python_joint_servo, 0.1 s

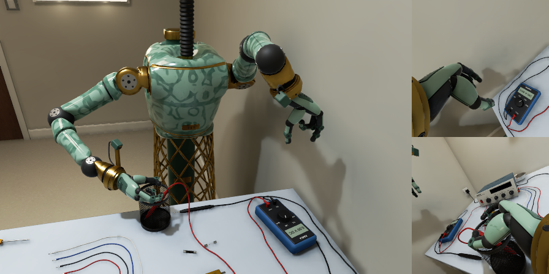R joints 14 68 141 109 -21 -19 -22, 394 -126 108, 0 97 -24, 100 0 2, 18, tips 14 18 91, 14 61 92, 5 36 62. L joints 132 -11 8 39 -35 -98 99, 478 179 274, 0 0 -100, -4 -100 0, 31, tips 13 -9 104, 13 -69 105, 6 -37 62. Torso joints 654. Camera 968 -173 588, -84 22 -49, 24 97 3
right.servo_j([0.247, 1.179, 2.458, 1.905, -0.364, -0.331, -0.381])
right.gripper.move(0.018)
right.move_thumb(0.014, 0.018, 0.091)
right.move_index(0.014, 0.061, 0.092)
right.move_middle(0.005, 0.036, 0.062)
left.servo_j([2.298, -0.198, 0.148, 0.682, -0.614, -1.713, 1.724])
left.gripper.move(0.031)
left.move_thumb(0.013, -0.009, 0.104)
left.move_index(0.013, -0.069, 0.105)
left.move_middle(0.006, -0.037, 0.062)
torso.move(0.654)

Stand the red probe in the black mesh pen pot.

right.servo_j([0.258, 1.190, 2.445, 1.905, -0.334, -0.331, -0.403])
right.gripper.move(0.019)
right.move_thumb(0.014, 0.017, 0.091)
right.move_middle(0.005, 0.036, 0.061)
left.servo_j([2.298, -0.198, 0.148, 0.681, -0.614, -1.714, 1.724])
left.move_thumb(0.013, -0.010, 0.104)
